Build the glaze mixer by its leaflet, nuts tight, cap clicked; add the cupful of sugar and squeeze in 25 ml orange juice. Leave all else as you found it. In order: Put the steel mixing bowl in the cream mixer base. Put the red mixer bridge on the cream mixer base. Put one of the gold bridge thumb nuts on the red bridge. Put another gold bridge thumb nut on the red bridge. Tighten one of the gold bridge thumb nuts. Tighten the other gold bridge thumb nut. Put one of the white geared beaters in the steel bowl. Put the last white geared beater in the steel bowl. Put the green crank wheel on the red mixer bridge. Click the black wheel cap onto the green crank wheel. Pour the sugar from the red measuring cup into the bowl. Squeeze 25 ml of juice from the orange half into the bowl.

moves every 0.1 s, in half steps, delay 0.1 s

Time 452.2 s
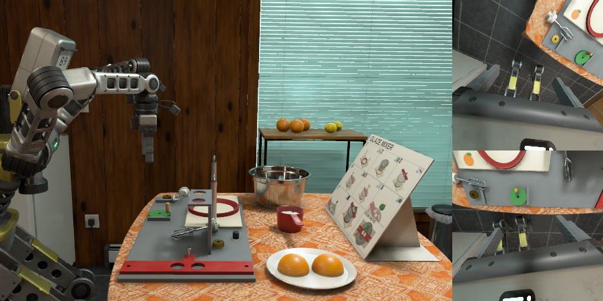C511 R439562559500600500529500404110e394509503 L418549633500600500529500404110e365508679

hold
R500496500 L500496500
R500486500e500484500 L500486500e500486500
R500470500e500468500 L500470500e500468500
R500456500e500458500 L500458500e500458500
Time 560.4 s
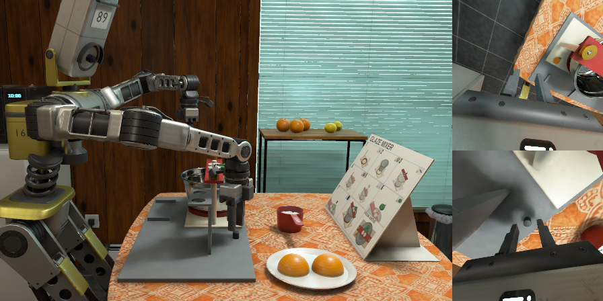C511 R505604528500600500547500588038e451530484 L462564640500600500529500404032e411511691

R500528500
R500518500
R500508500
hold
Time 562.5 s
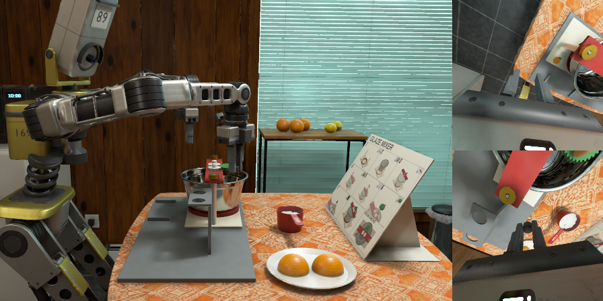C511 R504565544500600500567500574018e452512492 L462564640500600500529500404032e411511691

R490464611500526500500
R491492621500524500500
R491508619500522500500
R491520601500518500500
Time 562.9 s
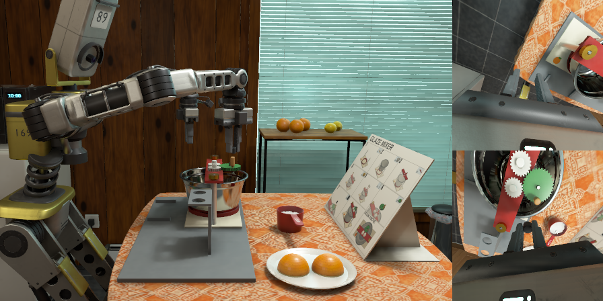C511 R502558568499600500580501560018e455508511 L462564640500600500529500404032e411511691

R493524577502514498500
R496528547502508498500
R500526522
R501516506
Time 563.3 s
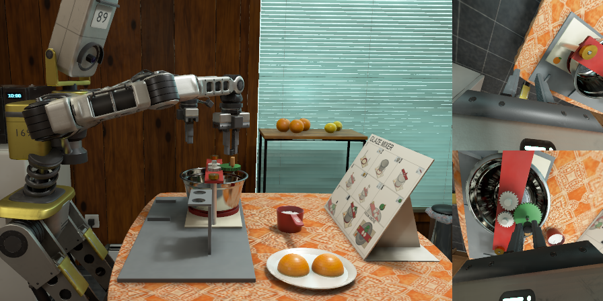C511 R501563582500600500585500553018e455511527 L462564640500600500529500404032e411511691

hold
hold
hold
R500514500
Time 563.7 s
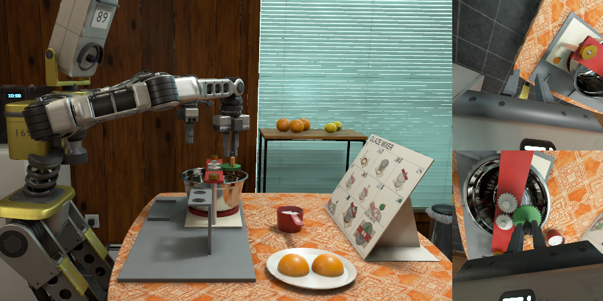C511 R501565583500600500585500553018e455512527 L462564640500600500529500404032e411511691

R498524500
R498526498
R500518498
R500516500
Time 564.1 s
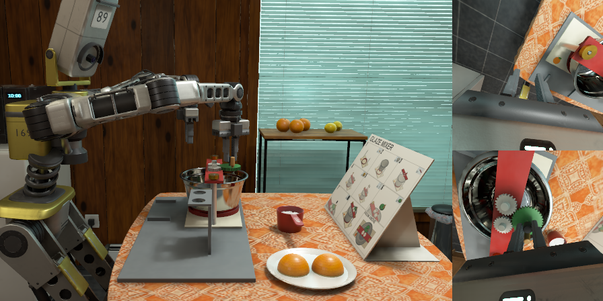C511 R501569583500600500585500553018e456514526 L462564640500600500529500404032e411511691

R500520500
R500524502
R502518502
R502518502
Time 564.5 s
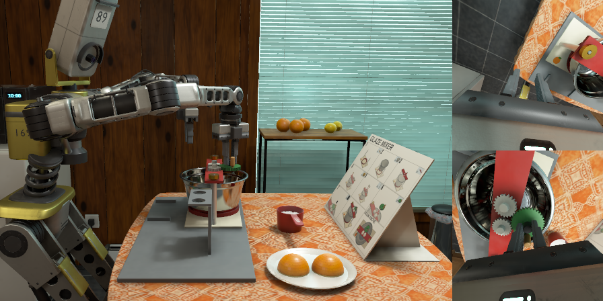C511 R501571583500600500585500553018e456515526 L462563640500600500529500404032e411511691

hold
R502512502
R502504502
R502498502
R502492502
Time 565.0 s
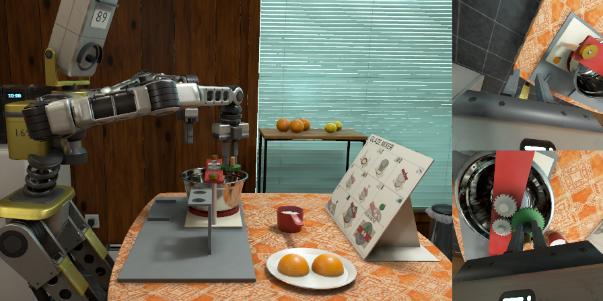C511 R501571583500600500585500553018e456515526 L462564640500600500529500404032e411511691

R502490502
hold
hold
R502490502500500500540
R502490502500500500540
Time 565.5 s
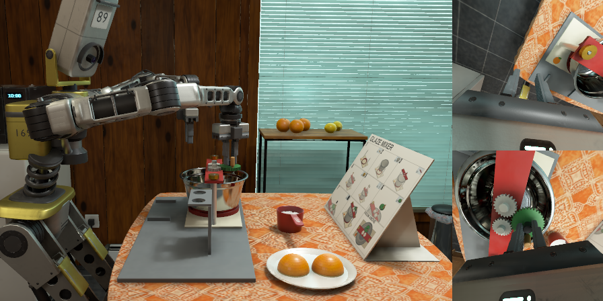C511 R501571583499600500585501553018e456515526 L462564640500600500529500404032e411511691

R500492502500500500540
R500500500500500500510
hold
hold
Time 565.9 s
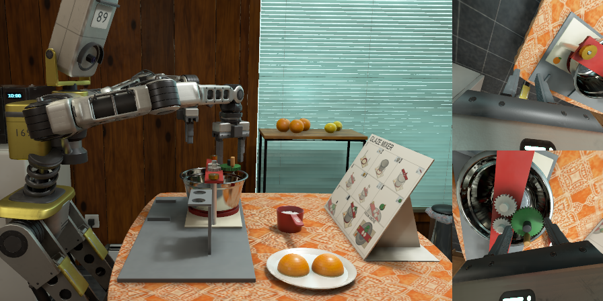C511 R501570583500600500585501553066e456514527 L462564640500600500529500404032e411511691

R500490500
R500472500
R509454493500498498500
R524444482499492494500
R549448465497482486500
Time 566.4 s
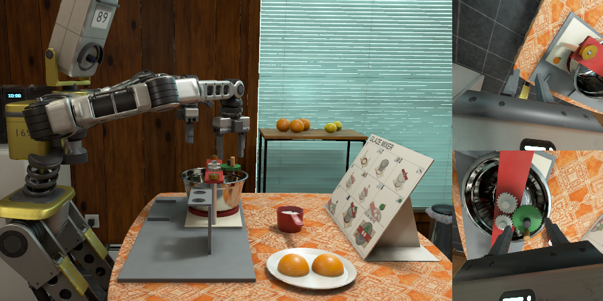C511 R501566583500600500585500553066e455512527 L462564640500600500529500404032e411511691

R575464445492472479500
R591490436490464473500
R590518434487462471500
R579548443485462471500
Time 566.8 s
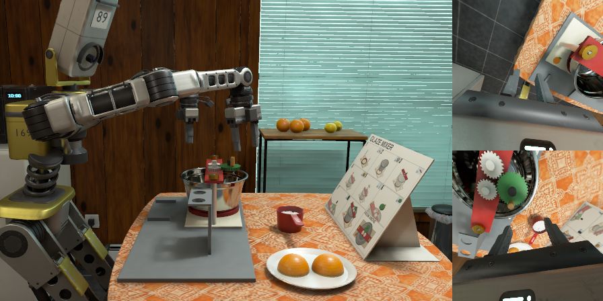C511 R516557572515599497572492569066e455509525 L462564640500600500529500404032e411511691

R564576456484462473500
R549596467480462474500
R540604474479464472500e507532471
R532600481480466474500
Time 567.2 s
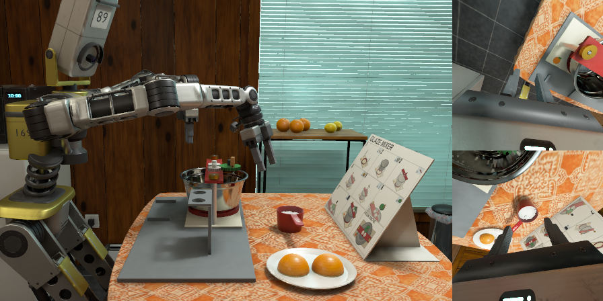C511 R531571561536593491548490587066e457516518 L462564640500600500529500404032e411511691

R527590484480470478500
R521574488482478483500
R515552491487484487500
R508530495493490493500
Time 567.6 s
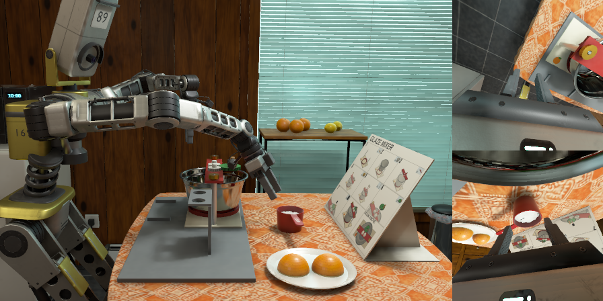C511 R537590557552584488526498596066e458523516 L462564640500600500529500404032e411511691

R504512496
hold
R500500500500500500500
hold
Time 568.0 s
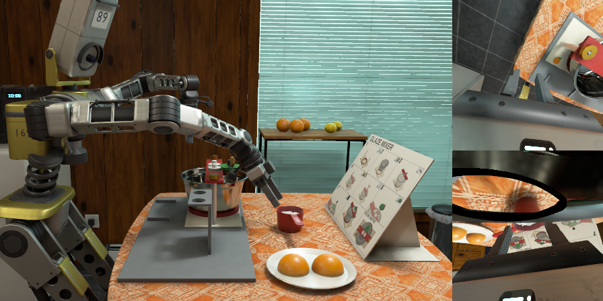C511 R538594557556582488522500598066e458525516 L462564640500600500529500404032e411511691

hold
R498500500500500500532
hold
R500500500
hold
R502504500
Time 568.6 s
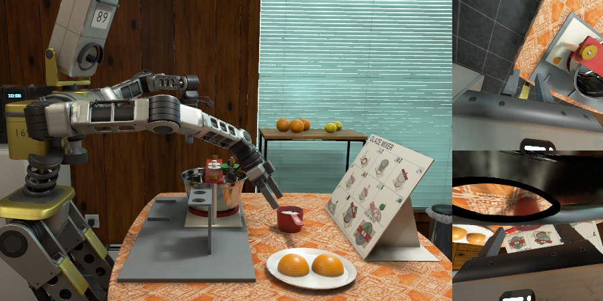C511 R538594557556582488522500598098e458525516 L462564640500600500529500404032e411511691

R510520497
R520536494500502500500
R527544492
R530544493
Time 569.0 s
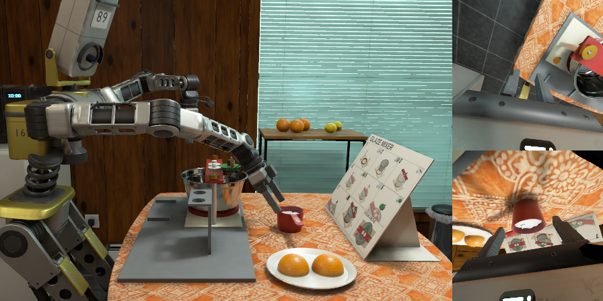C511 R540598556556582487522500597098e458529518 L462564640500600500529500404032e411511691

R528538494
R524532496500500498500
R520526496
R514520497
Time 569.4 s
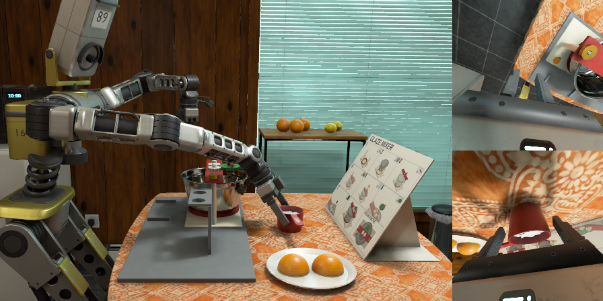C511 R546607555556582487523500597098e457539526 L462564640500600500529500404032e411511691

R508510497
R502504500
hold
hold
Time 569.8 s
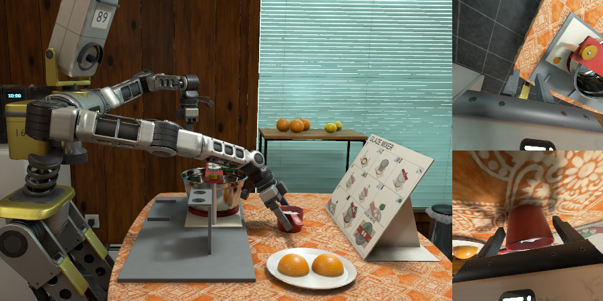C511 R548609554556582487523500597098e456543530 L462564640500600500529500404032e411511691

R500500500500500500460
R500500500500500500460
R500500500500500500460
R500500500500500500490
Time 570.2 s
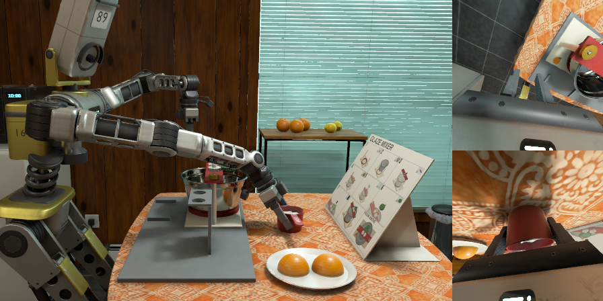C511 R548609554556582487523500597078e456543529 L462564640500600500529500404032e411511691

R500496500500500500490
R500482500500500500490
R500462500
R494438503
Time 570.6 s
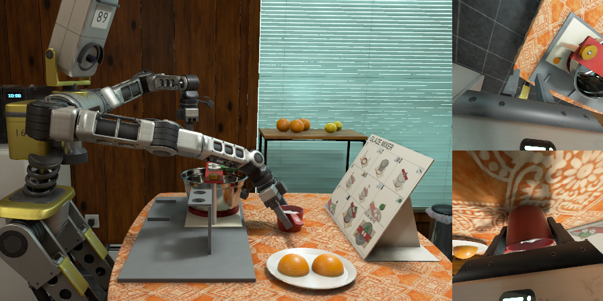C511 R548608554556582487523500597078e456542529 L462564640500600500529500404032e411511691

R481420508
R465404513
R451396518
R444392523
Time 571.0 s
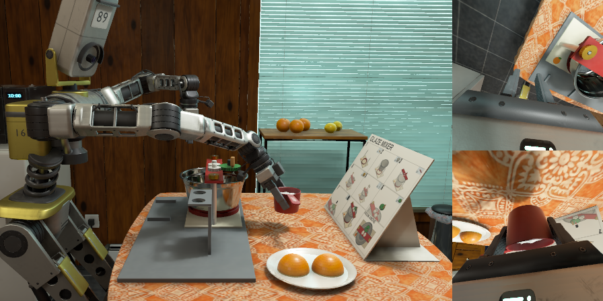C511 R544592556556582487523500597078e458528520 L462564640500600500529500404032e411511691

R440392523500502502500
R436394524e482420483
R432398526e479424488
R422410531498502500500e475432492
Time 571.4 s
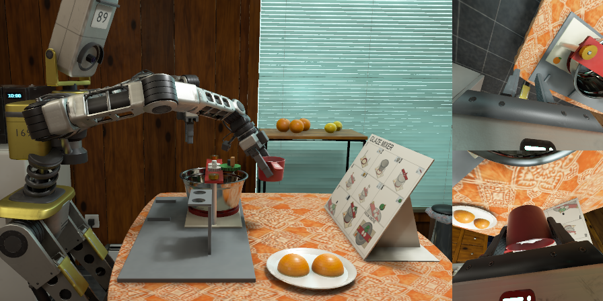C511 R531569561556582487523500597078e456510513 L462564640500600500529500404032e411511691

R411426536e476440496
R397448541500502502500e476448502
R389468544e479454508
R385490544
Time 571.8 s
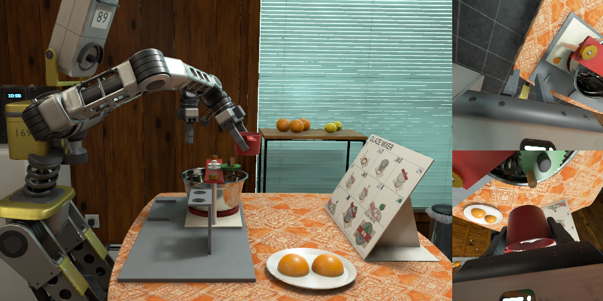C511 R512553568556582486524500597078e450496512 L462564640500600500529500404032e411511691

R383506545500502500500
R384520547
R386528546
R391538544
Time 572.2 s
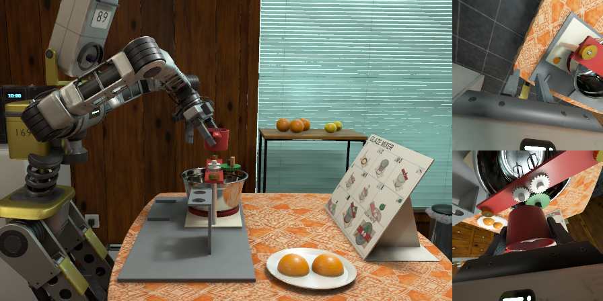C511 R488553578556581486525500597078e447490517 L462564640500600500529500404032e411511691

R399542539500502502500e489498559
R417542534
R438536526
R463534513
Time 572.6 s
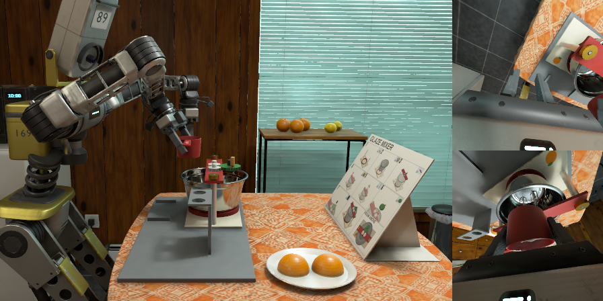C511 R466562586556582485526500596078e445489528 L462564640500600500529500404032e411511691

R482530506
R494518503
hold
hold
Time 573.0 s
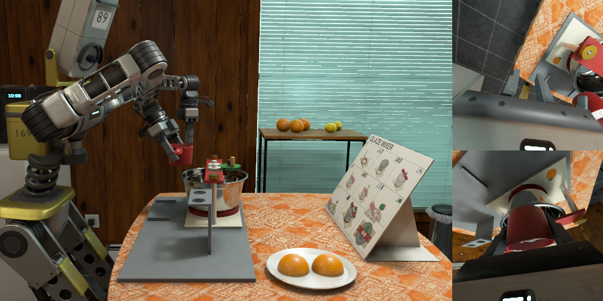C511 R461568588555582485526500596078e445492533 L462564640500600500529500404032e411511691

hold
R498502504505510514500
R495504510514522527500
R498504518525532538500
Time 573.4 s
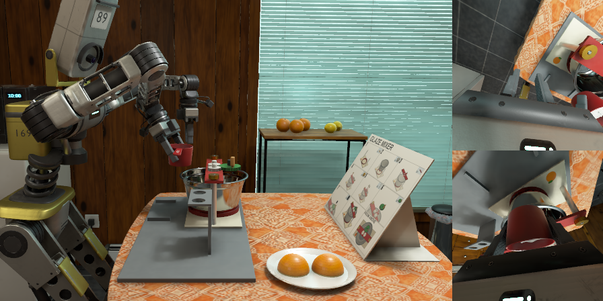C511 R461568589549586485531499595078e446493532 L462564640500600500529500404032e411511691

R500504524532538541500
R504504526536540541500
R508502525540542539500
R514500521545544536500
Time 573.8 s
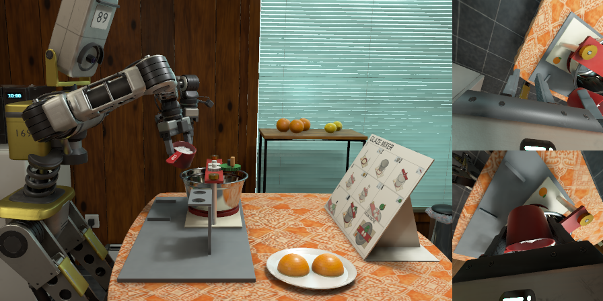C511 R461569594518598498558491581078e452500525 L462564640500600500529500404032e411511691

R518498518547544532500
R522496516546546526500
R523496514544544520500
R517498507540530517500
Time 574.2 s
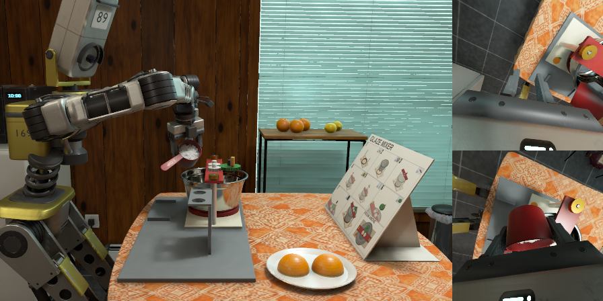C511 R465569598501596529584483551078e455510512 L462564640500600500529500404032e411511691

R508498501537514513500
R502498498533504509500
R502500496527500508500
R502498496525500508500
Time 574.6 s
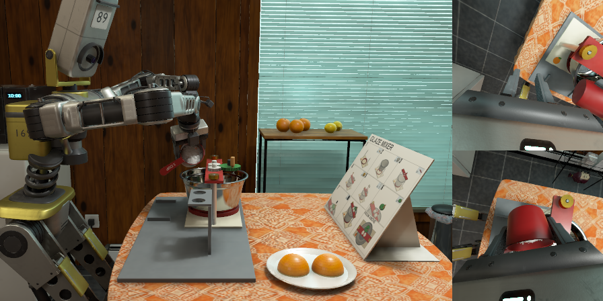C511 R467569598497585553590480538078e456518499 L462564640500600500529500404032e411511691

R500498496523500508500
R502498496523500508500
R502498496523498508500
R501498494523500506500
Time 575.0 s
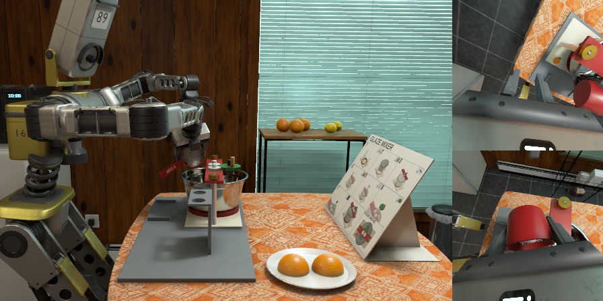C511 R468569597492574567592479534078e454526491 L462564640500600500529500404032e411511691

R501496494525502506500
R504496496525506508500
R508494495525512508500
R510492495523518506500
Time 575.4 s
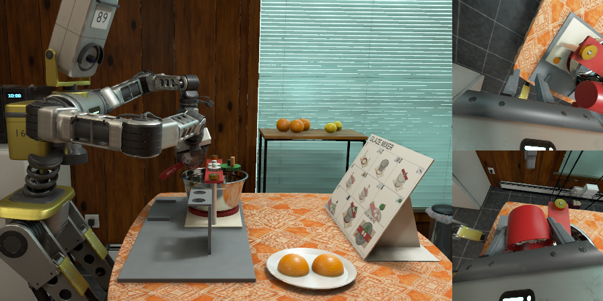C511 R468568596491560579594478527078e451535484 L462564640500600500529500404032e411511691

R514492495522524504500
R512494495524524504500
R509494493524522504500
R507492491524516502500
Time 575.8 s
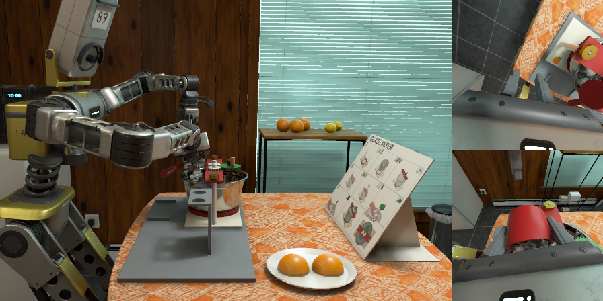C511 R471566595503545589597478507078e447539478 L462564640500600500529500404032e411511691

R503492492524508502500
R501492490526504502500
R501492490528502501500
R501492488530502499500
